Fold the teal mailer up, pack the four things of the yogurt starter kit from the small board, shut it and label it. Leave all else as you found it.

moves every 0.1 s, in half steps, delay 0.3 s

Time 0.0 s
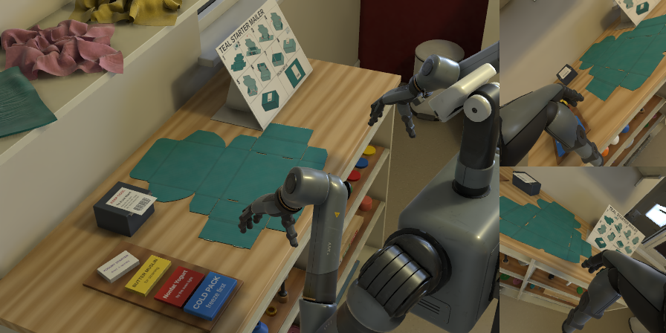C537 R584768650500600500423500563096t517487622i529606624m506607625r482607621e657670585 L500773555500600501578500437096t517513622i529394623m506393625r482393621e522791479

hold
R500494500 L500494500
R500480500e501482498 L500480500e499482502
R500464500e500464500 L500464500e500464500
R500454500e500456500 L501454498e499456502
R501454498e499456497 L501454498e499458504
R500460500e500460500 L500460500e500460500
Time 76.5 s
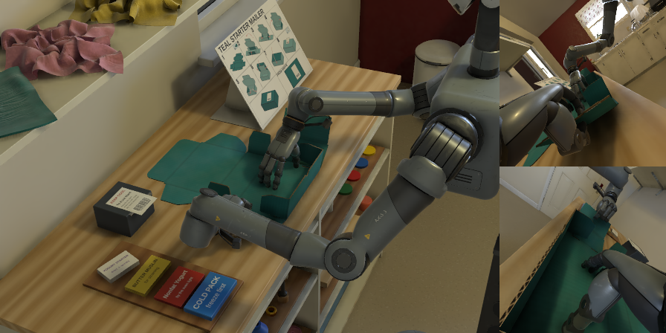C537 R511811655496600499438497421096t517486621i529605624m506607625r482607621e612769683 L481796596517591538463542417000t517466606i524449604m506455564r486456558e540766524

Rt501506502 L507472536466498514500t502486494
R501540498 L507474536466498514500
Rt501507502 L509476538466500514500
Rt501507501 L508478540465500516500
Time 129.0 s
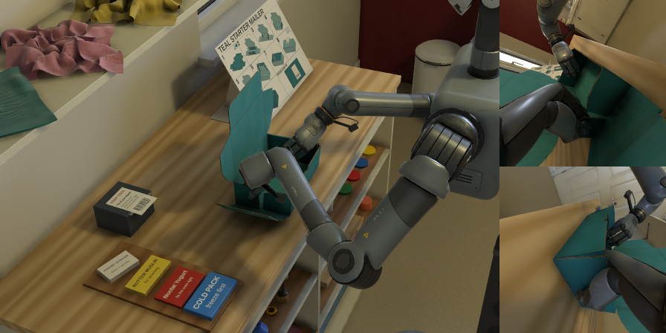C537 R518809675444579525456496410003t514536622i524555622m506557622r486558620e640773684 L488797622463590524458507410000t517463623i524449623m506447624r487445620e543766519

R499540502
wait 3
Rt507530486i499491496m500496499
Rt506524490i500494498m500498500r500497499
R497542501t506521492i500496499m500499500
Rt505518493i500498499m500500499r500498499
Rt505517494i500499499
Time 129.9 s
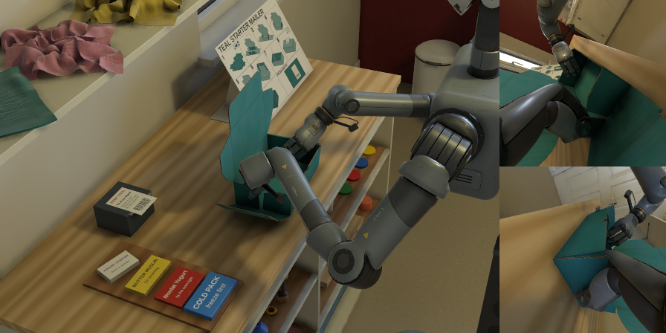C537 R518809675444579525456496410004t514536622i524555622m506558623r486559621e640773684 L488797622463590524458507410000t517463623i524449623m506447624r487445620e543766519

Rt505515495m500501500
Ri500499500r500499500
R499540502t504514496i500500501
hold
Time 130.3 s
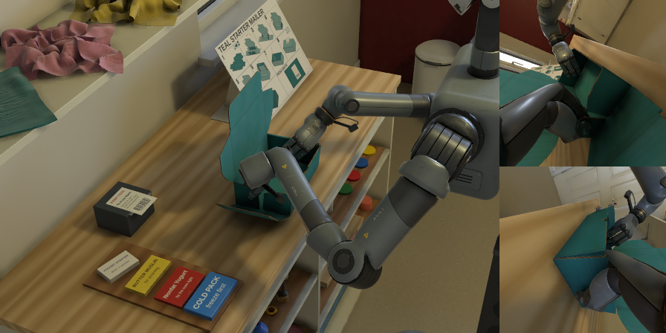C537 R518809675443579524456496410006t514535622i524556622m506559622r486558620e640773684 L488797622463590524458507410000t517463623i524449623m506447624r487445620e543766519

R499542502t504513496
Ri500500499 Lt502484494i499511495r500503499
hold
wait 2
L494504504
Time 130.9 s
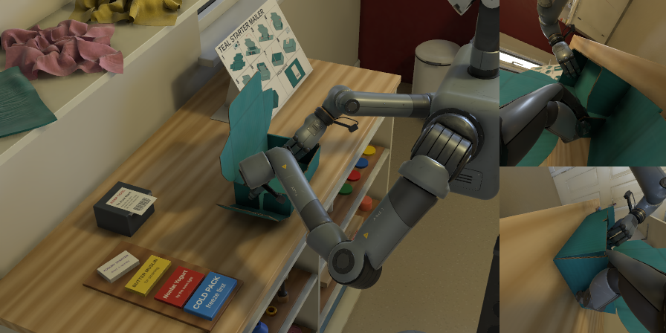C537 R518809675443579524456496410007t514535622i524557622m506559622r486559621e640773684 L488797622463590524458507410000t517463623i524449623m506447624r487445620e543766519

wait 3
R499536502498492506500t504511497i500501501m500501501 L492506506t501489497i499507497m500506497r500502499
R500532500499490504500t504510497 Lt500498499i500502499m500501499r500501500
R499524502t504506499i500503501m500502501r500501500 L490504505t500501500i500499500m500499500r500499500
R499518502t504500500i500505501m500504501r500504500 L490502505t500499500
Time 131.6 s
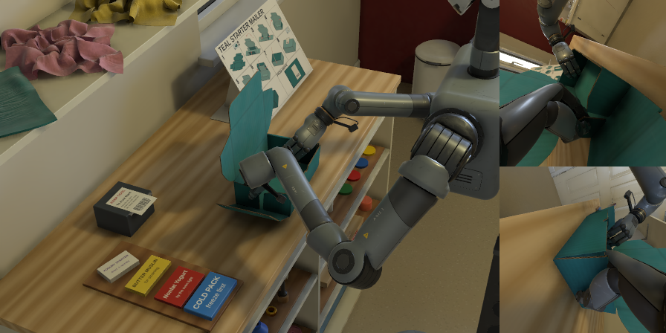C537 R518809675443579524456496410007t514535622i524557622m506559623r486559621e640773684 L488797622463590524458507410000t517463623i524449623m506447624r487445620e543766519

R499512502t503492501i501510502m500508501r499509500 L492500504t500500499r500499500
R499500502t503495501i500505501m500504501r500505500 L497496503t500500499
R499470502498496506500t502491501i501507501m500507501r499508500 L497482503t500505500i500496500m500496500r500495500
R498436499497498503500t500497500i500502500m500502500r500503500 L497466501t500512501i501485500m500488500r499490500
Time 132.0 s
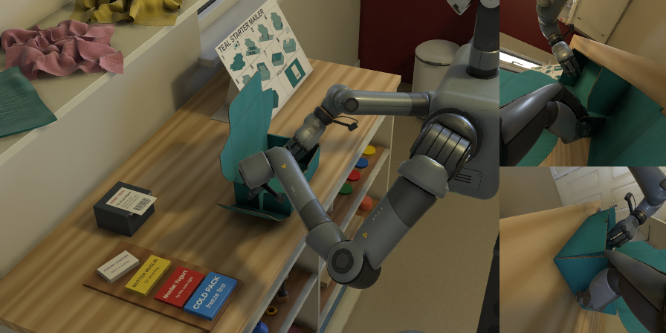C537 R518809675443579523458496409016t516531623i525563624m506564624r486563621e640773685 L487797623463590524458507410001t517464623i524447624m506446625r487444620e543766519

R493416489494500494500t500493500i501507500m500507500r499507500 L502454501t500517501i502480501m500481500r498483501
R489416475488504479500t500490500i501510500m500510500r499510500 L503452499499500497500t500503501i500495501m500496500r500497501
R479436460479510460500t500485500i501515500m500515500r499514500 L501450496497500491500t500502500i500498500m500497500r500497500
R471466447474512443500t500484500i501515500m500515500r499515500 L500450494495500482500t500505500i500495500m500495500r499494500
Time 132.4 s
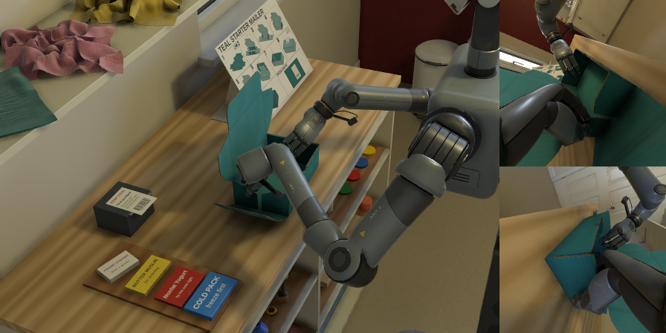C537 R517797674445581520459495409029t517524624i526569625m506570625r485570621e638770688 L487791623463590524458507410025t517475623i525434624m506434625r486433620e541764519

R468490442472514436500 L503456490492498472500t500513500i501487500m500487500r499488500
R472508445471514440500e395482479 L506462489492498466500t500517500i502483500m500484500r499486500
R483544461479510460500 L508470488492500466500t500512500i501487500m500488500r499488500
R494576479488506477500 L507472490491500468500t500505500
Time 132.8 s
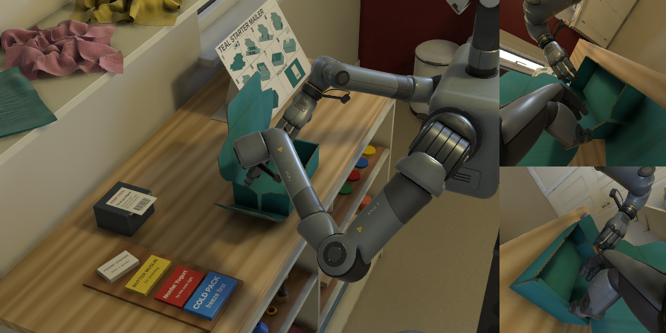C537 R513789663481598508449497414064t517506624i527587625m506587625r484587621e617765690 L488780621474594520459509409039t517482624i526427625m506426625r485425621e535760520

R502588494 L509476492491500470500
R502578501 L506480494493500475500m500499500
R502548501 L504490495497500484500
hold
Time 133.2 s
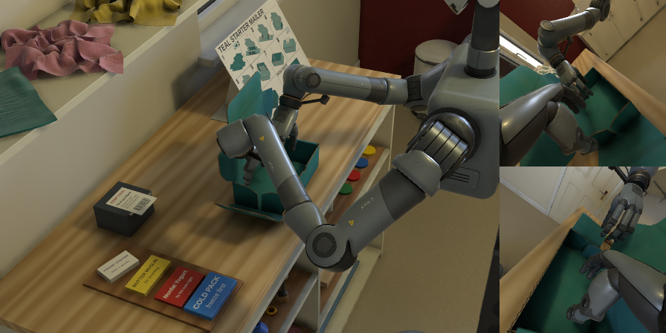C537 R512802657503600498444500417068t517504624i527588625m506588625r484589621e608766685 L490773619498599515462513409062t517493624i527414625m506414625r484414621e530756524

hold
hold
hold
hold
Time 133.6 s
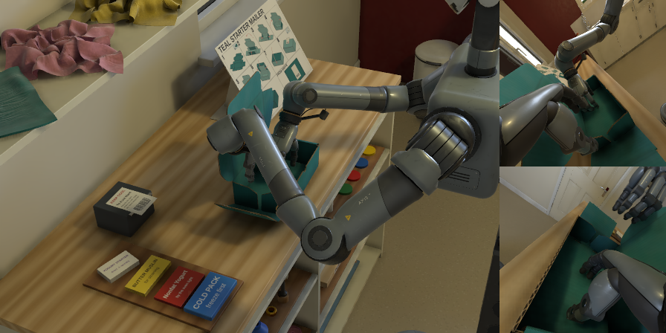C537 R512808657502600498444500417068t517504624i527588625m506588625r484589621e610768684 L491772618506599513462515409062t517493624i527414625m506414625r484413621e529755525

R500502500
L500502500
hold
hold
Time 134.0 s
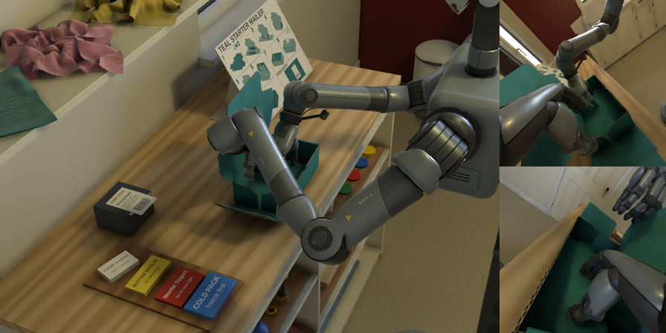C537 R512808657502600498444499417068t517504624i527588625m506588625r484589621e610768684 L491772618505599513462514408062t517493624i527414625m506414625r484413621e529755525

hold
Lt500501500i500499500
Lt500505500i501494501m500496500r500499500
Lt500512500i501488501m500490501r499494501
Lt500517499i502484499m500484500r499487501
Lt500514498m500484499r499486500
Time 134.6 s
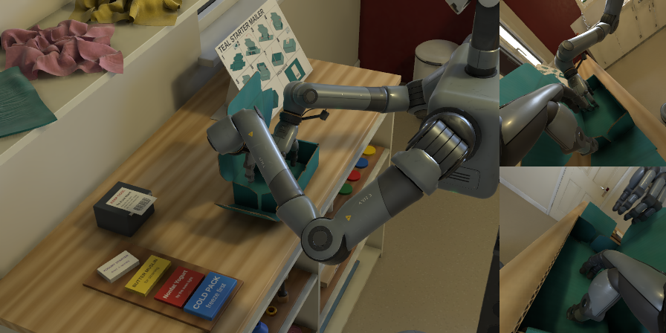C537 R512809657502600498444499417068t517504624i527588625m506588625r484589621e610768684 L491772618505599513462514408066t517494624i527411625m506413625r484413621e529755525

Li501494498r499489499
Lr499492499
hold
hold
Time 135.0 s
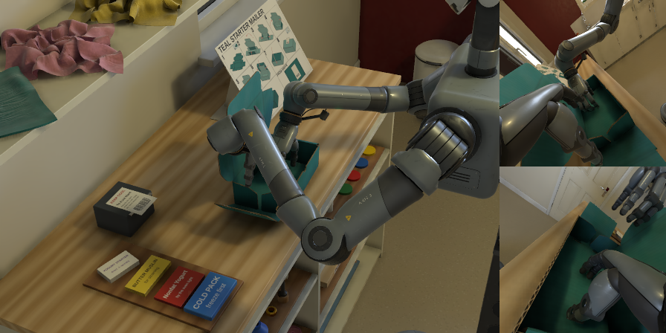C537 R512809657502600498444499417068t517504624i527588625m506588625r484589621e610768684 L491772618505599513462514408096t516512622i529396624m506394624r482397621e529755525

R499502502499500502500
R499506504501498504500
R499514504501498504500
R499522502
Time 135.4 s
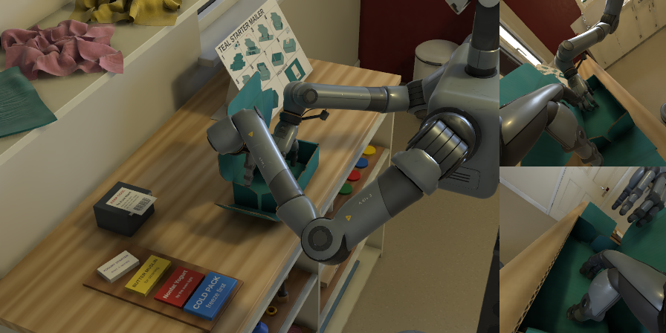C537 R512809657501600498444499417068t517504624i527588625m506588625r484589621e610768684 L491772618505599513462514408096t516512622i529398625m506394624r482393621e529755525

R499526502t500501500
R501532503t499502500
hold
Rt499504500 L494504504498500499500
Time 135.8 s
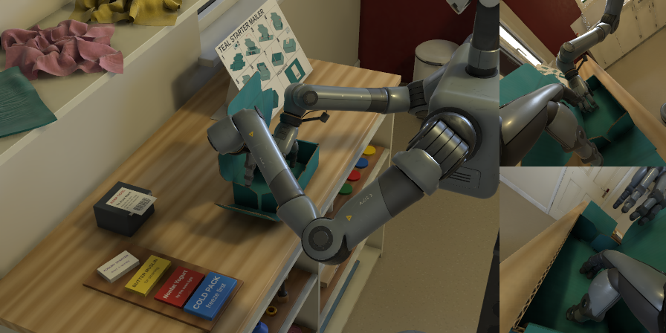C537 R511810657499600500445499417070t517502623i527588625m506588625r484589621e610768684 L492772618505599514462515409096t516512622i529398625m506394624r482393621e529755525

Rt499505500m500501500
R503532505
Rt499506501
hold
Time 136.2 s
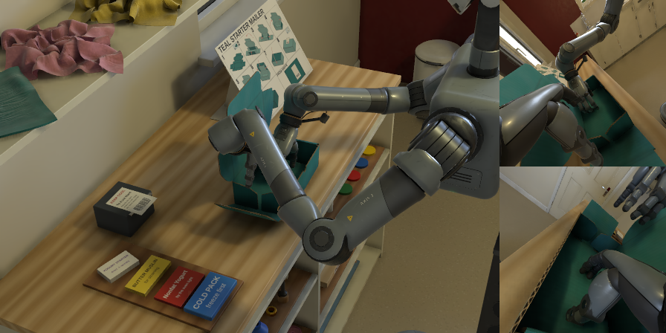C537 R511810657499600500445499417070t517502623i527589625m506588624r484589621e609768684 L492772618505599513462514408096t516512622i529398625m506394624r482393621e529755525

Rt499506501
Rt499507501
hold
Rt499508501 L489500488503500499500t500495501i500504500m500507500r501506500
Rm500500501 L479496460509498497500t500490502i499509500m500512501r501511500
Rt499508501i500499500m500500501 L470496436515498492500t500488501i499509499m500513500r501512500
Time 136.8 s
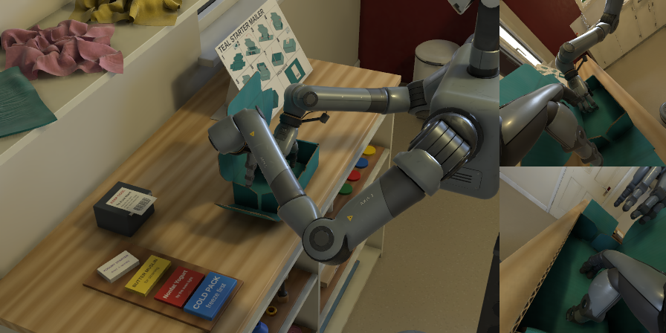C537 R511810657500600500445500417070t517503623i527589625m506589624r484589621e609768684 L492772617505599513462514409096t516512622i529398625m506394624r482394621e529755525

R503530505t499508500 L466498424516498490500t500487500i499506498m500512500r501512500
Rt499506500i500498500m500499500 L464508423518498489500t500489500i499506499m500512500r501512500
R501530504496498501500t500510500i500495500m500497500 L463522425523498488500t500488500i499511500m500512500r501512500
Rt500515500i499492500m500496500 L463534425527500488500t500495500i500503500m500501500r501506500
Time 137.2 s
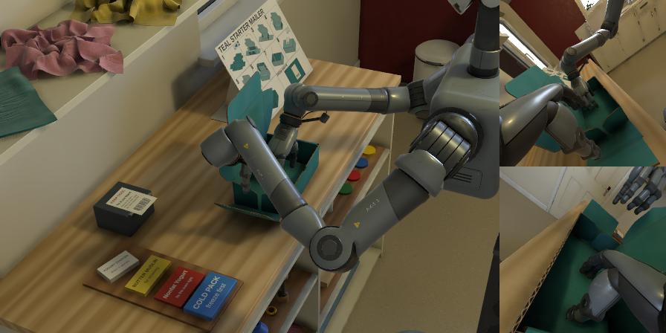C537 R511810657499600500445500417069t517503624i527589625m506589624r484589621e609768684 L486771603509596525465526410070t517497624i528410625m506410624r483409621e534756517

Rt500512500i500495500m500497500 L463542427529500488500t501482499i499509500m500503500r500504500
Rt500510500i500497500m500498500 L465550434527500488500t500498500i500504500m500504500r500503500
Rt500508500i500499500 L470560444525500487500t500499500i500504500r500503500
Rt499506500m500501500 L477568461520500490500t500491498i500506499m500504499r500502500
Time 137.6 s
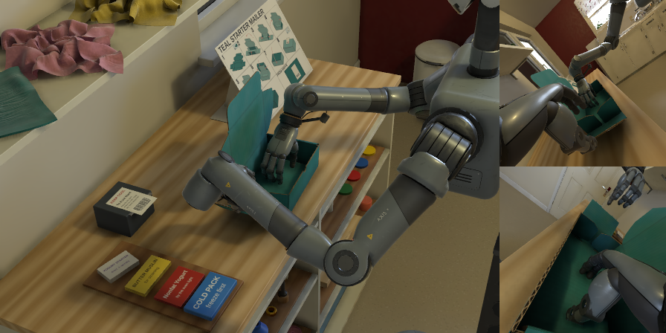C537 R511810658499600500445500416067t517503623i527586624m506587624r484589621e609768684 L480776588515589543468545417053t517486624i527417625m506416625r484418621e539759512

Rt499505501i500500501 L487576481513500494500t500501500i500501500m500501500
L496566505508500496500
Ri500501500 L507546530505500497500
Rt499504501 L513516544
